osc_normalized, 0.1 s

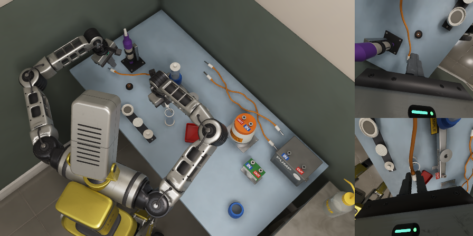R 454 -47 972, 11 -4 -99, 90 -42 11, 13. L 544 258 944, 13 -19 -97, -97 16 -16, 0. Base. Camera -167 -383 2343, 38 17 -91, 42 -91 0

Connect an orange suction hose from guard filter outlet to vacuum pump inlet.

[0.000, 0.000, 0.000, 0.000, 0.000, 0.000, 1.00, 0.024, 0.040, -0.096, 0.077, -0.005, -0.002, 0.42, 0.000, 0.000, 0.000]
